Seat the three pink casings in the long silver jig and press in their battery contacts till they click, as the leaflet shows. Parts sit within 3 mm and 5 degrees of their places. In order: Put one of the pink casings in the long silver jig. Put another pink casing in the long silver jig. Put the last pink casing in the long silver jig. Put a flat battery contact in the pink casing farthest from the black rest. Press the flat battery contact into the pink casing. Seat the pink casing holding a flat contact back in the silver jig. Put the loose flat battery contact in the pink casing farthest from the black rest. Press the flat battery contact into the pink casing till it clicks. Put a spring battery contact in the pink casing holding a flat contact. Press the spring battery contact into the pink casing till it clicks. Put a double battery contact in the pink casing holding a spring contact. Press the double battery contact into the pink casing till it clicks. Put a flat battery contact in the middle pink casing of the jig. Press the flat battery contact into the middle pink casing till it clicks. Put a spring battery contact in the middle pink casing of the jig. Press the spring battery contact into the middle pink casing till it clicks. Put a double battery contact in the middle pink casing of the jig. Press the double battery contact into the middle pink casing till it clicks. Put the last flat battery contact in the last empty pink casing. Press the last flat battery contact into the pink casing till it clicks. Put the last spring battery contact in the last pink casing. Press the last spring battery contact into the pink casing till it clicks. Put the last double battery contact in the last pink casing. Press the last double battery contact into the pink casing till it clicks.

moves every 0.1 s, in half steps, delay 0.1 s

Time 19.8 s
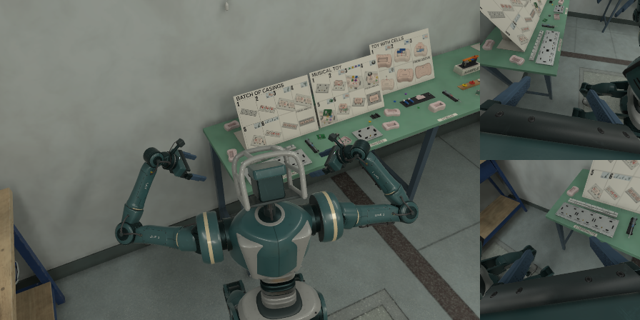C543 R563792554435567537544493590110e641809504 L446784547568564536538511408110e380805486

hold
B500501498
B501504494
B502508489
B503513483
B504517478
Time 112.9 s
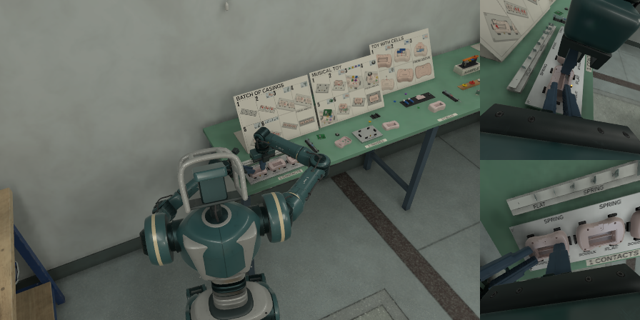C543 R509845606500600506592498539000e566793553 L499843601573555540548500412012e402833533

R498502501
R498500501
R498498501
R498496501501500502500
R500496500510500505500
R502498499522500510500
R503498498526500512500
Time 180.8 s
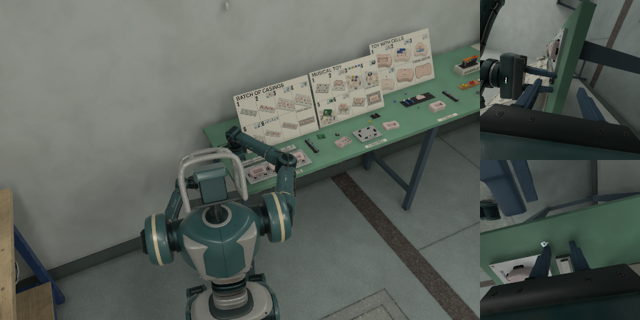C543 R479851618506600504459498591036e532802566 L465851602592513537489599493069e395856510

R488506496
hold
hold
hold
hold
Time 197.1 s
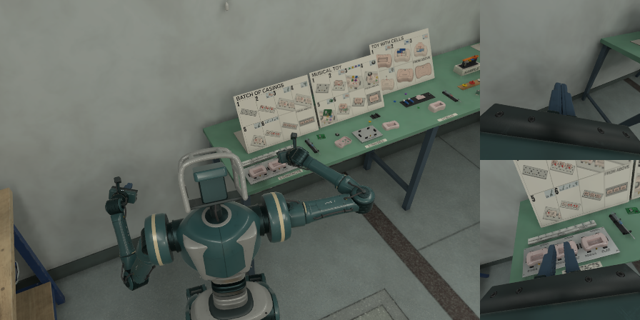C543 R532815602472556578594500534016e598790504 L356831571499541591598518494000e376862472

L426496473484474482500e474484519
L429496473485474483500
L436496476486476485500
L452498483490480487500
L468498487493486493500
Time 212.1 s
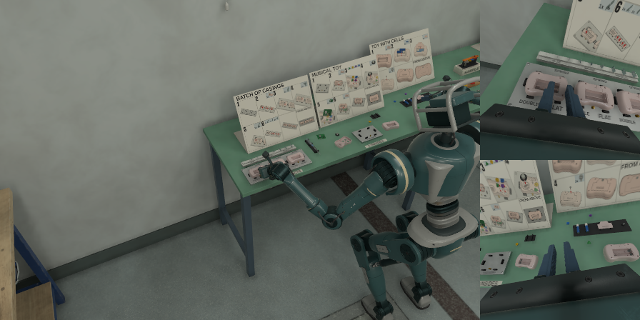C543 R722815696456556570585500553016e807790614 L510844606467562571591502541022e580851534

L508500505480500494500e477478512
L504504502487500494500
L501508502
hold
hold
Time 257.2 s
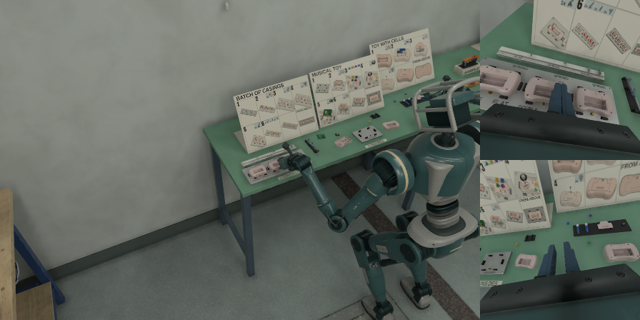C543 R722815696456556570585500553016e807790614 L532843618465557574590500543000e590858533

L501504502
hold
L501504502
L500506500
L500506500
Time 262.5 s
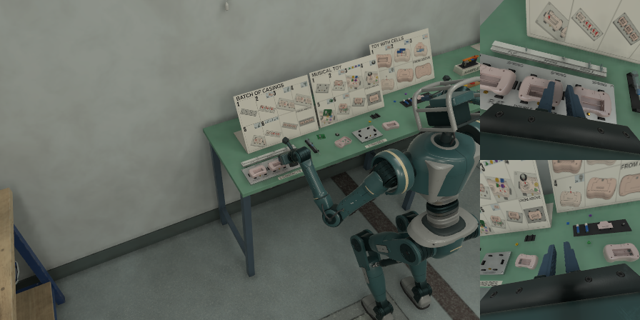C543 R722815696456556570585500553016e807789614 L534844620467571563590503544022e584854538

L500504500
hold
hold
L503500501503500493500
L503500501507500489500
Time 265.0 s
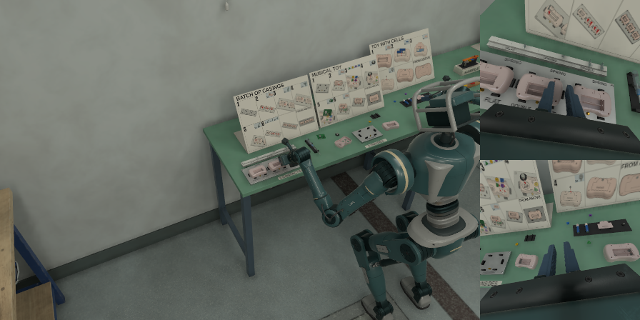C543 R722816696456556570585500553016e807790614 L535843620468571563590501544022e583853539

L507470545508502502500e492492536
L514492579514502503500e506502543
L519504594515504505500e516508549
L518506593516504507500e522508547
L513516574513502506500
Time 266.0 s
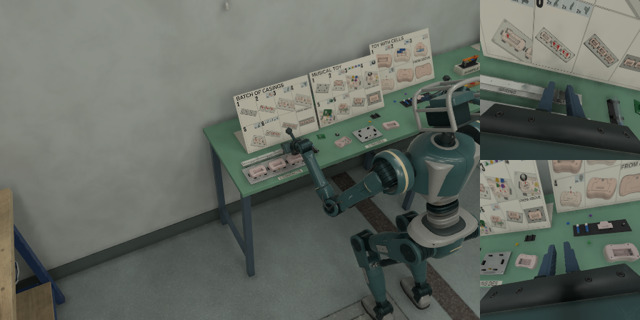C543 R722815696456556570585500553016e807790614 L540846647468558574591499540022e588855552

hold
hold
hold
L500498500
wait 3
L500500500500500500478
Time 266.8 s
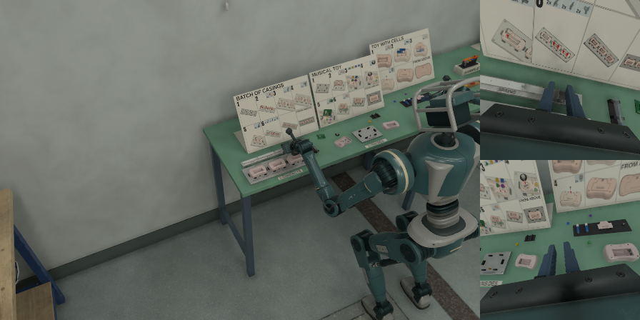C543 R722815696456556570585500553016e807790614 L540845647467558575591500540022e588855552

hold
hold
hold
hold
hold
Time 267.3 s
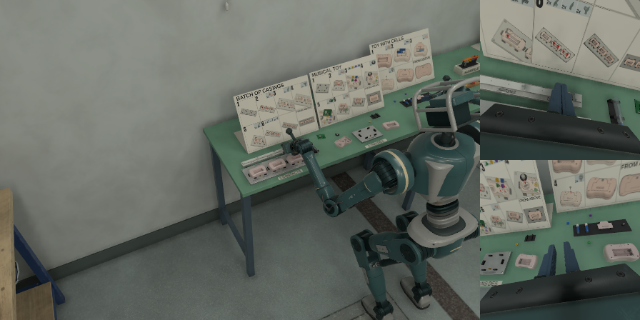C543 R722815696456556570585500553016e807790614 L540845647467558575591500540000e588855552

hold
hold
L500484500
L499466494
L488466472
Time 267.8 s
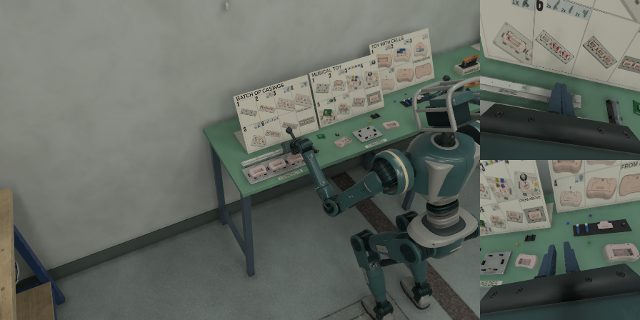C543 R722815696456556570585500553016e807790614 L540842646467558575592500540000e586854553

L473476449500498500500
L462488432e489500460
L459500422500498500500e495502451
L458502420e496502448
L458502420500498500500
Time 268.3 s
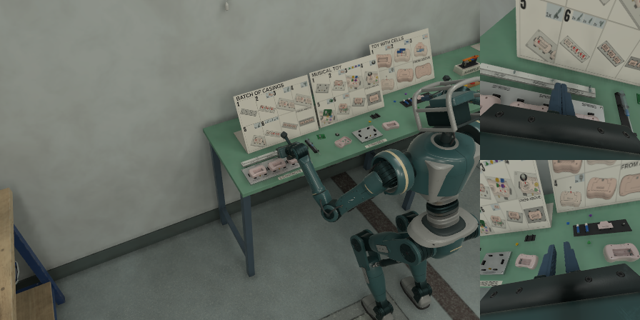C543 R722815696456556570585500553016e807790614 L531839630466558574591500542000e584854544

L462502427
L467502436500498500500
L477508455
L487512475
L494508490
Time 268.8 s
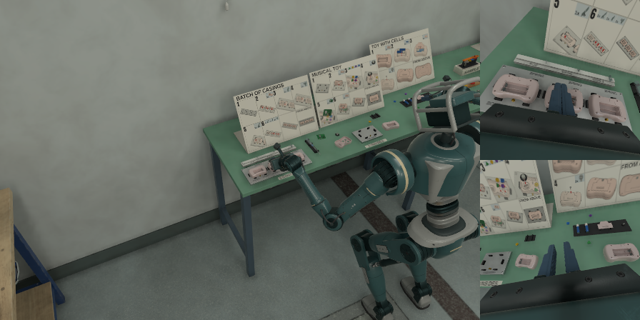C543 R722815696456556570585500553016e807790614 L522840614465558574590499543000e584854532

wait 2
L500502500
hold
L500504500
L500506500
L500508500
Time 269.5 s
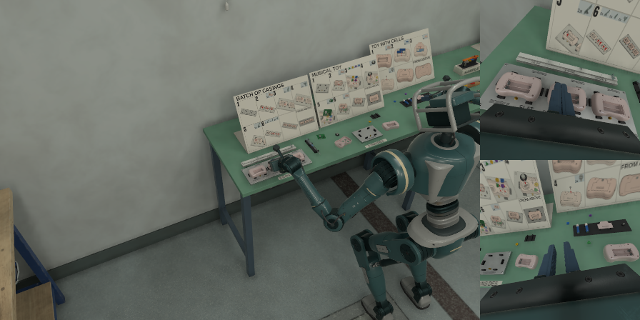C543 R722815696456556570585500553016e807790614 L522841613465558574590500543000e584854531

L500508500
L500508500
L500508500
hold
hold
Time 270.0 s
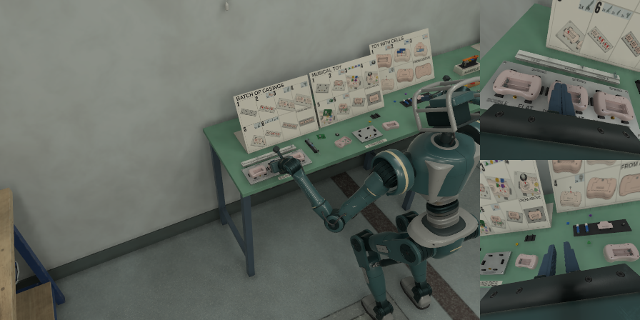C543 R722815696456556570585500553016e807790614 L522843613465558574590499543000e585855531

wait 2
L497502499
hold
L500504500
L500504500
L500504500
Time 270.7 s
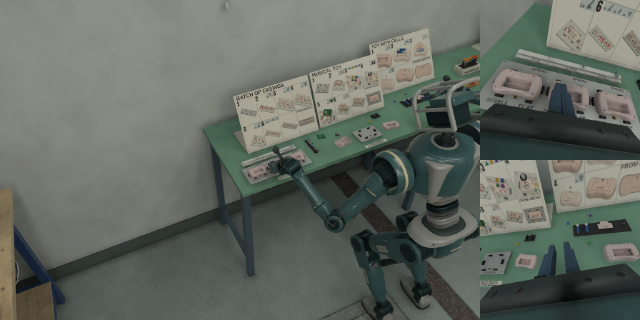C543 R722815696456556570585500553016e807790614 L521844613465558574590499543000e586855531

hold
hold
L500502500498500501522
hold
L500502500499500498500
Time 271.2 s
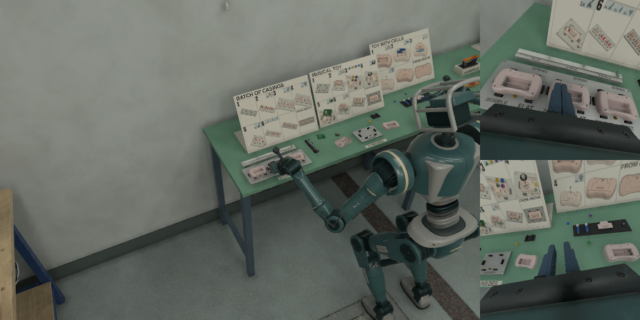C543 R722815696456556570585500553016e807790614 L521844613465558573590500543005e586855531

hold
hold
hold
hold
L495498496494500494500
L489496493487500487500
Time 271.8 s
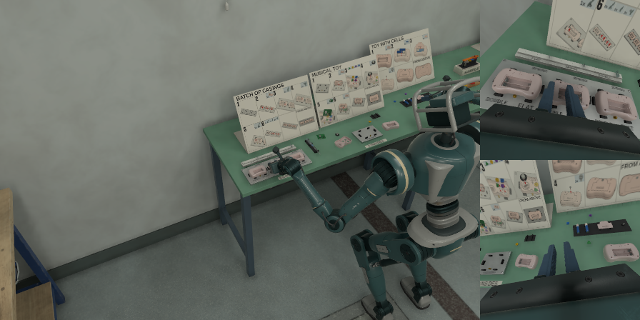C543 R722815696456556570585500553016e807790614 L521844612466561572590499543022e584854531

L488498496483500484500
L491500496481500488500e467474516
L496504498487500494500e483486511
L499506498
L499504498
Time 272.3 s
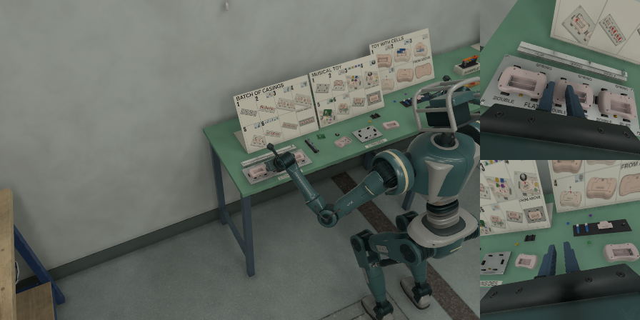C543 R722815696456556570585500553016e807790614 L519845611472571564590496543022e578849533

L500502500
hold
hold
L498500501499500506500
L497500499496500509500
L497502499497500507500
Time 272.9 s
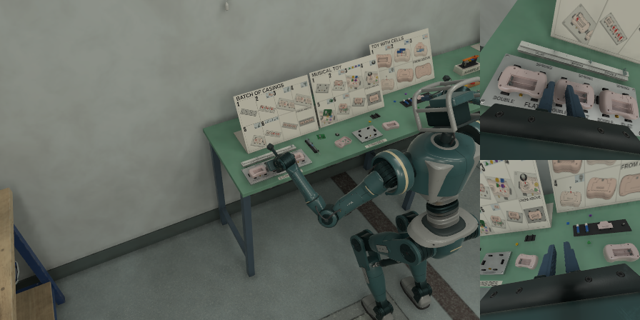C543 R722815696456556570585500553016e807790614 L519845612471571564590498543022e578849533

hold
L499506498498500501500
L497508499
hold
hold
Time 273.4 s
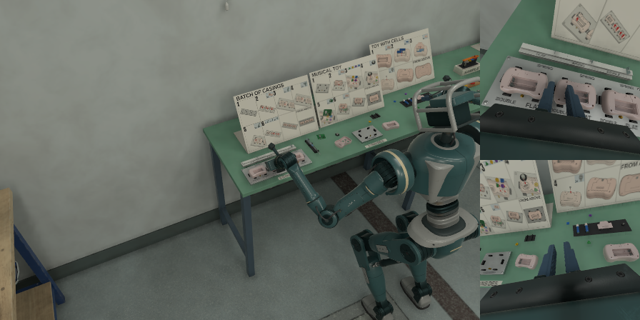C543 R722815696456556570585500553016e807790614 L519845611469571563590502543023e578849532

hold
L497512499
L497516499
L496520498
L496526498
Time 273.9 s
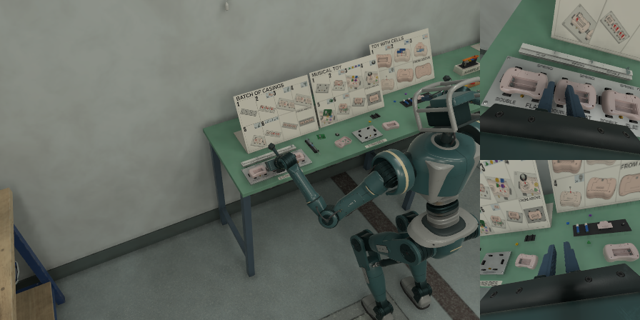C543 R722815696456556570585500553016e807790614 L519846611468570564590502543023e578849532

L496530498
L496532498
L496534498
L496536498
L496538498
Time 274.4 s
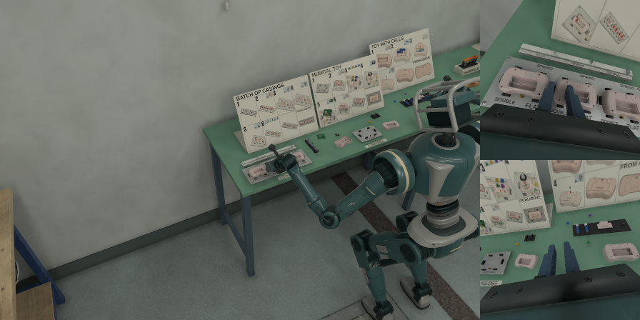C543 R722816696456556570585500553016e807790614 L519846611468569565590501543023e579850532

hold
hold
L499516498493500493500
L502494499495500489500
L501472502e483484515
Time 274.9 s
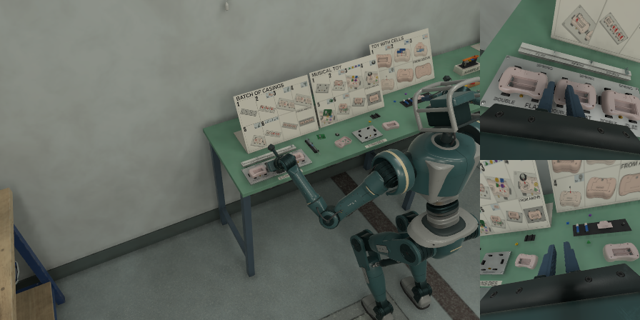C543 R721816696456556570585500553016e807790614 L519846611471571565590498543022e578849532

L495454508500500500500
L474468530506500506500
L451492554515502509500
L441504568518504510500
L442508566518502510500e496494550
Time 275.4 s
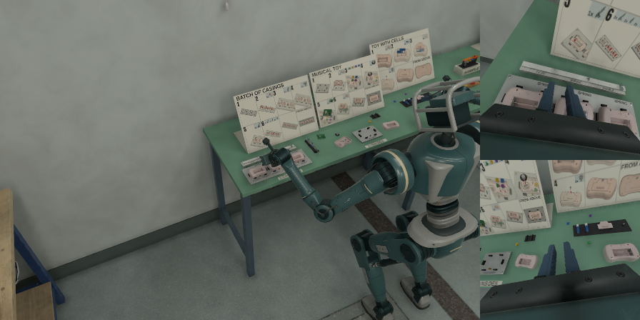C543 R722815696456556570585500553016e807790614 L510840622469564571591498541022e574844540

L458516550515502509500
L474528530509502506500
L487526513505500504500
L496522505
hold
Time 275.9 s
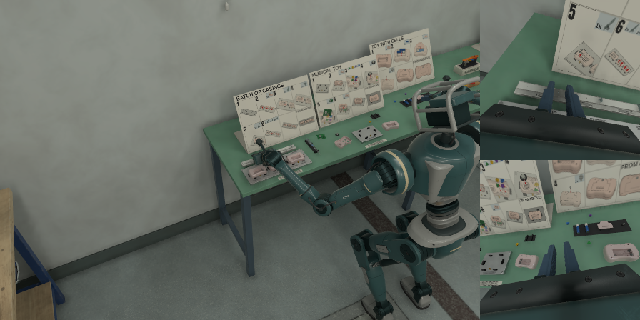C543 R722815696456556570585500553016e807790614 L503846630467557576592500540022e575845545

L500504500
hold
hold
L500500500500500500478
hold
hold
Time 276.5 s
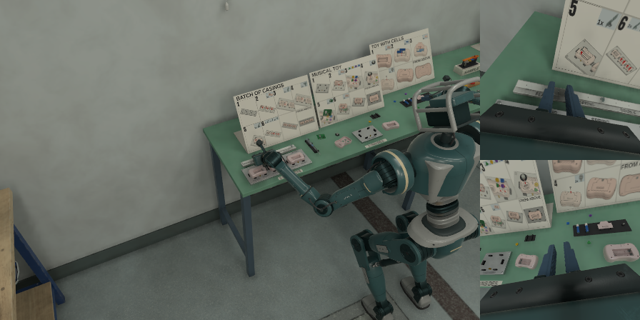C543 R722815696456556570585500553016e807790614 L503846630467556576591500540013e575845545

hold
L500496500
L500480500
L506464499
L537466498
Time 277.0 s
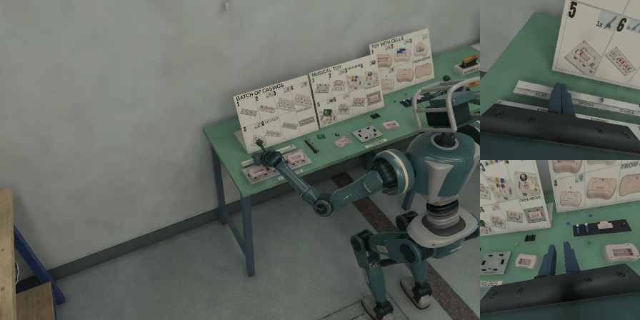C543 R722815696456556570585500553016e807790614 L504843629467556576591500540000e574844545

L571480496e525526487
L588492494e537538484
L596498495e541538479
L598502495e541536479
L600504494e542534481
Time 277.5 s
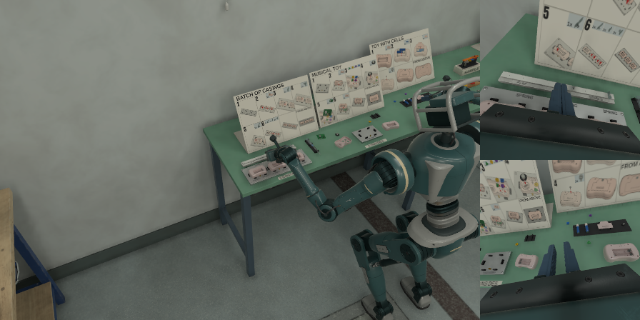C543 R722815696456556570585500553016e807790614 L522839628466556576591500541000e581851541

L600504494e542532484
L597502494e541528486
L593502494e538524488
L584504495e536520489
L560508498e528514492
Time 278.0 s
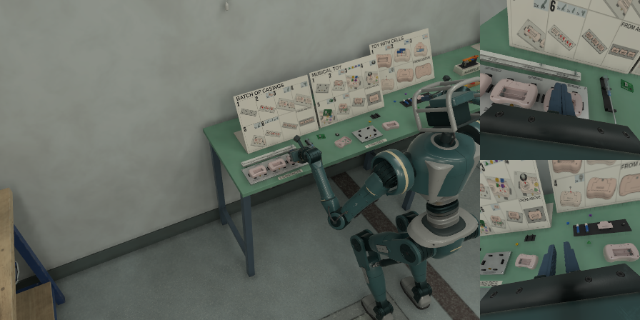C543 R722815696456556570585500553016e807790614 L548839626466556576591500541000e592860537

L535512499e520508495
hold
L504504500
hold
L500500500
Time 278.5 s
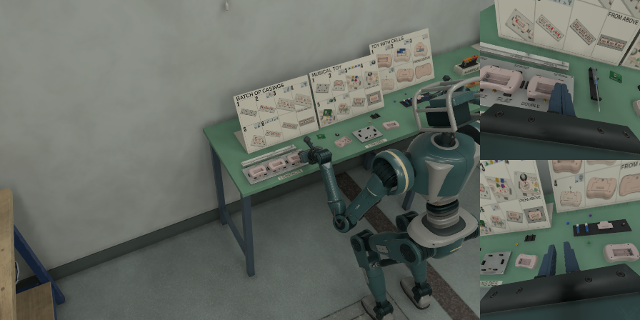C543 R722815696456556570585500553016e807790614 L557841626467556576591500541000e597862535

hold
L500504500
L500508500
L500508500
L500506500
L500508500
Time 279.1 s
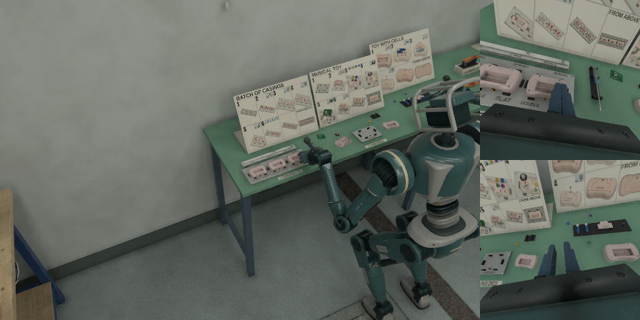C543 R722815696456556570585500553016e807790614 L557842626467556576591499541000e598862534

L500508500
hold
L503502501
L503504501
L502506499
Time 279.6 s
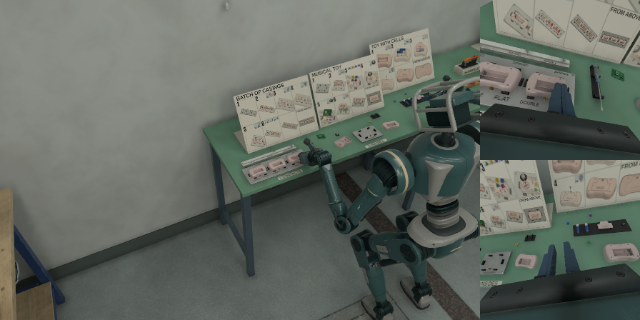C543 R722815696456556570585500553016e807790614 L558843626467556576591499541000e599863534

L500506500
hold
hold
L500500500499500498522
hold
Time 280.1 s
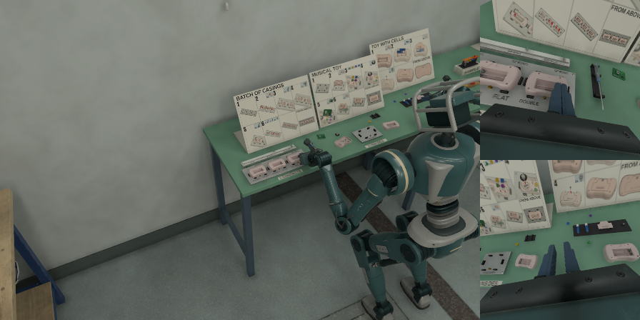C543 R722815696456556570585500553016e807790614 L558844625467556576591500541000e599863533

L500500500500500500500
hold
L501500502498500501500
L504498510488500500500
L507496515480498498500
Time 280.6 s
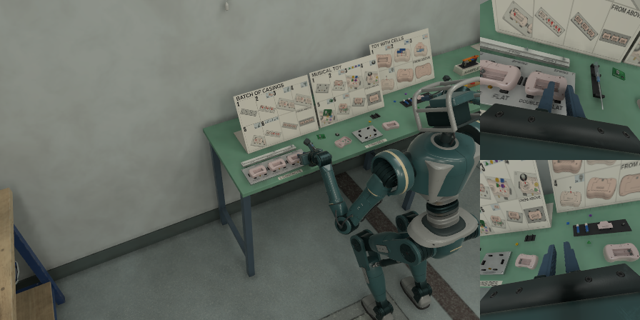C543 R722815696456556570585500553016e807790614 L558844626467558574591500541022e597862535

L507498512475498494500e451474535
L506500506476498491500e444466520
L503504501e461474501
L500508500496500498500e481488488
hold
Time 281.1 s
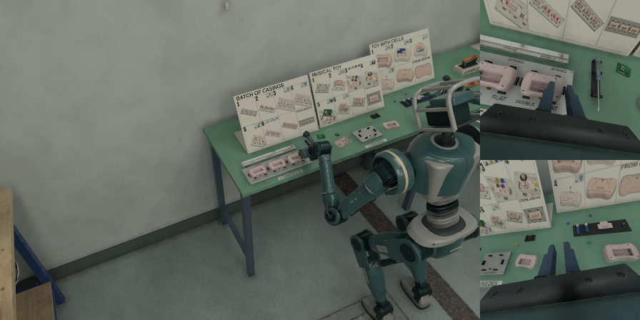C543 R722816696456556570585500553016e807790614 L559844628469571563591503541022e586856539

hold
hold
L502500499503500493500
L503500501506500487500
L503502501
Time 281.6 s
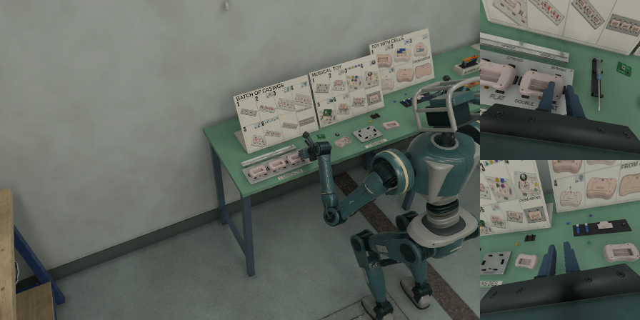C543 R722815696456556570585500553016e807790614 L560845628471571564591499541022e587856539

L503504501502500496500
L503506501
L503506501
hold
hold
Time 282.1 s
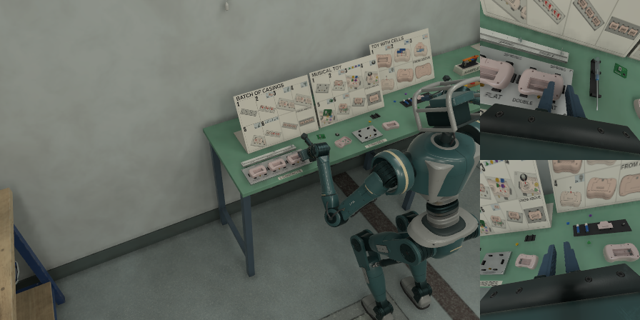C543 R722815696456556570585500553016e807790614 L560845628473571565591496542023e588857539

L504504502
hold
L504504502498502501500
L501502502495502508500
L498500501493502511500
L497496499495500510500
L499490498
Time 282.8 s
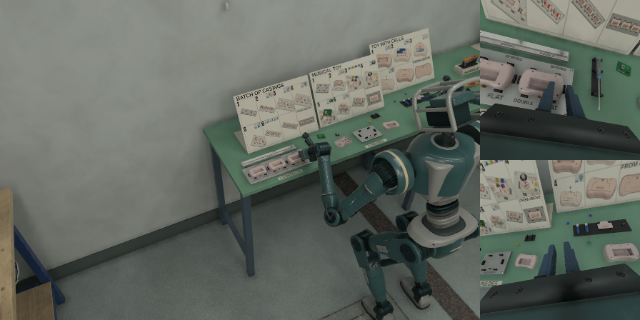C543 R722815696456556570585500553016e807790614 L560845628470571563591502541022e586856538

L500488500500500500500
L498488501e486490500
Le487490494
hold
hold
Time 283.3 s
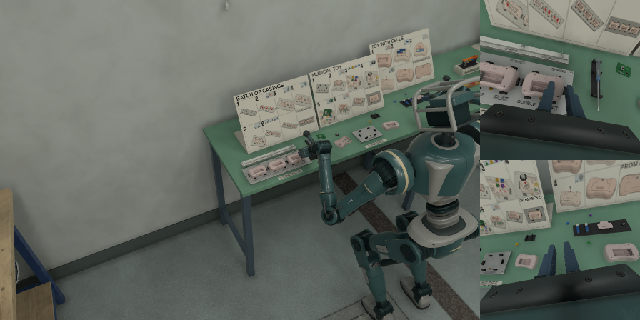C543 R722815696456556570585500553016e807789614 L559843628469571563591504541022e584854538

hold
L500500500496500498485e488492503
L498502501490500495500e476482508
L497502499489498493500e473476510
L497500499489498493500
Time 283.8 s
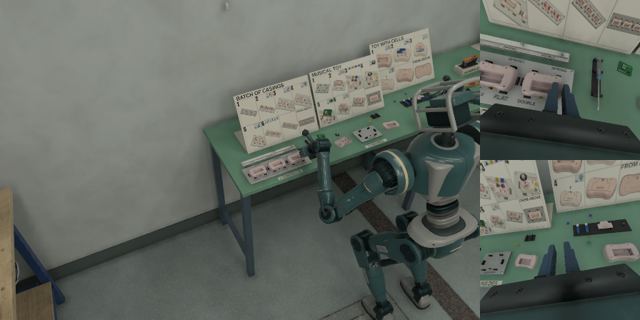C543 R722815696456556570585500553016e807790614 L559843628470575559591504541005e581852539

L497500499487500494500e474476511
L497502499486500492500e473472510
L497502499488500491500e476474510
L499502498489498493500
L500500500489498493500e480478513
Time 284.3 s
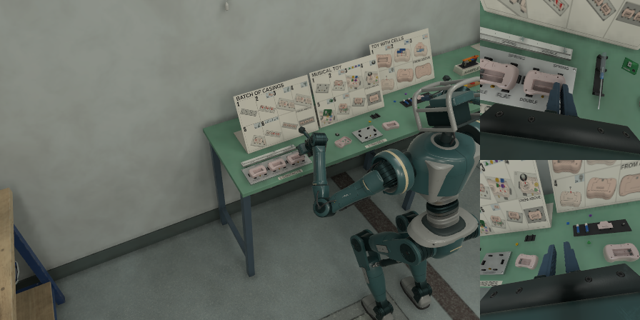C543 R722816696456556570585500553016e807790614 L558844628476584549591502542004e574845543

L498500501487500494500
L497502499486500492500e481474512
L497502499488500491500
L496500498489498493500e483476511
L500500500489498493500
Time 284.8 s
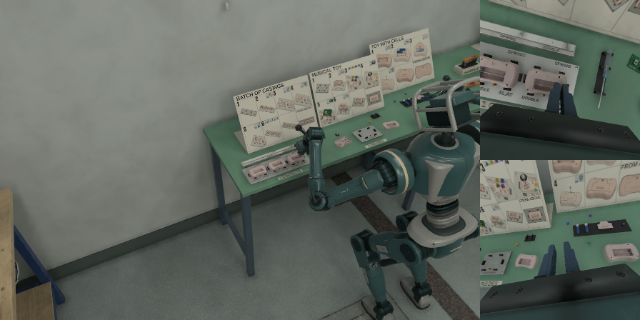C543 R722816696456556570585500553016e807790614 L558844628481591538591501542004e569838546

L497500499487500494500e485478514
L497500499489500493500
L497500499488498491500e489478512
L500502500488500491500
L497500499487500494500e490478514
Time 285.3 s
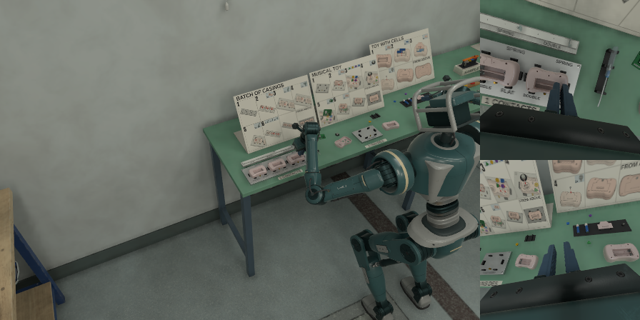C543 R722815696456556570585500553016e807789614 L557844628488596526591500542004e566832551

L499500498487500494500
L497498499489498493500e491480512
L500500500489498493500
L499500498489500493500e493482511
L500500500491500494500
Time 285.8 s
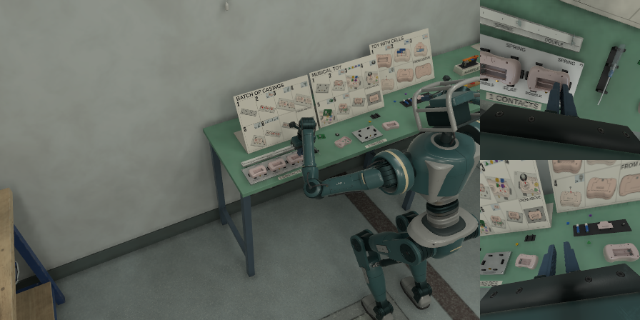C543 R722815696456556570585500553016e807790614 L557844628494599515590499543004e564827554

hold
L500500500497500499500e497494499
hold
hold
L501504502
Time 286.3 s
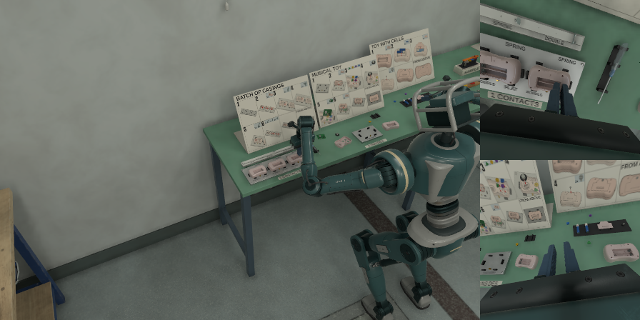C543 R722815696456556570585500553016e807789614 L557844628495599512590499543004e563826555

L499506503498502501500e495492496
L501508502e493488493
L500504500e492488491
L500504500e493490493
L500504500e495492496
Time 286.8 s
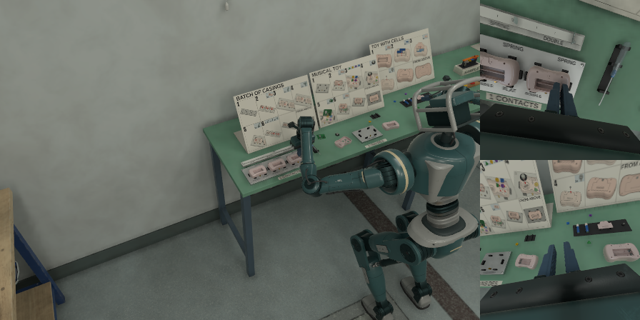C543 R722816696456556570585500553016e807790614 L557846628495599511591500542004e562823554

hold
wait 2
L500502500
L500504500e495492492
hold
hold
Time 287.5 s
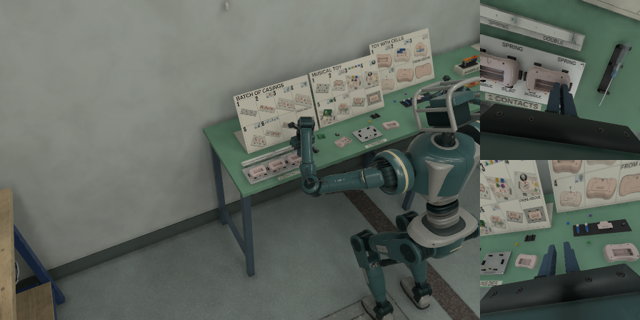C543 R722815696456556570585500553016e807790614 L557846628495599512591500542004e561821553

hold
L500504500500500500495
hold
hold
hold
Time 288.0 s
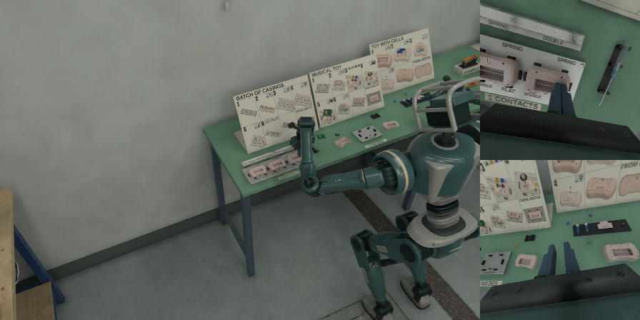C543 R722815696456556570585500553016e807790614 L557846628495599512591500542000e561821553

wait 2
L500502500500498500500
L500500500e496490498
L500496500e492484495
Le493486497
hold
L500498500
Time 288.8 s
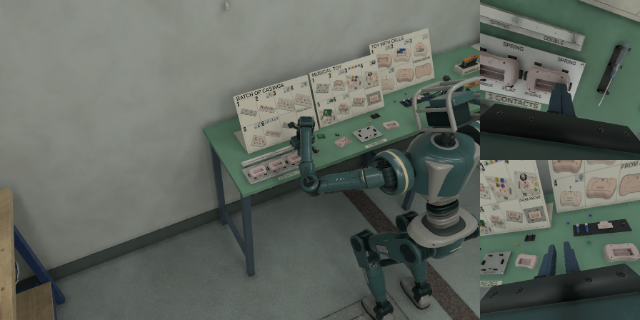C543 R722816696456556570585500553016e807790614 L557846628494599512590500543000e559819552

hold
hold
L500498500509500504500e493490478
L500498500519500507500e488484458
L501498497524500511500
L501498497527500514500
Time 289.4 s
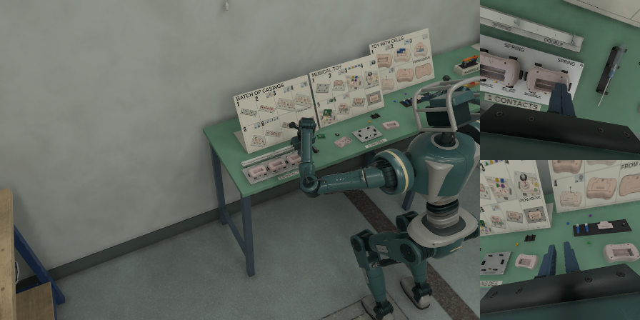C543 R722816696456556570585500553016e807790614 L557845628491597521590499543000e558817544

L501498497528500515500
L501498497526500512500
L502498499516500507500
L500498500507500503500
hold
